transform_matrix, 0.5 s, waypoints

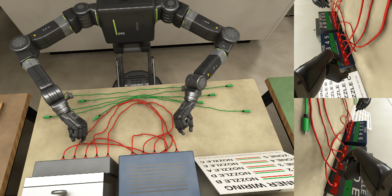R 641 -248 88, 70 -18 -69, 25 97 1, 12, tips 15 28 125, 16 66 126, 6 43 74, -10 40 66, -22 39 59. L 635 243 91, 77 27 -58, -35 94 -3, 11, tips 15 -28 125, 16 -66 125, 6 -43 74, -10 -40 66, -22 -39 60. Base. Camera 881 63 887, -47 1 -88, 6 100 -2
right matrix: -0.668 0.250 0.701 0.641 0.177 0.968 -0.177 -0.248 -0.723 0.006 -0.691 0.088; gripper: 0.012; thumb: 0.015 0.028 0.125; index: 0.016 0.066 0.126; middle: 0.006 0.043 0.074; ring: -0.010 0.040 0.066; little: -0.022 0.039 0.059
left matrix: -0.537 -0.347 0.769 0.635 -0.221 0.938 0.269 0.243 -0.814 -0.025 -0.580 0.091; gripper: 0.011; thumb: 0.015 -0.028 0.125; index: 0.016 -0.066 0.125; middle: 0.006 -0.043 0.074; ring: -0.010 -0.040 0.066; little: -0.022 -0.039 0.060
base: 0.000 0.000 0.000

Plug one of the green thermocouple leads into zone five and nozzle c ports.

right matrix: -0.591 0.566 0.574 0.558 0.410 0.824 -0.390 -0.209 -0.695 0.004 -0.719 0.087; little: -0.021 0.039 0.059
left matrix: -0.350 -0.797 0.492 0.579 -0.505 0.603 0.618 0.429 -0.789 -0.032 -0.614 0.088; index: 0.015 -0.066 0.125; little: -0.021 -0.039 0.060
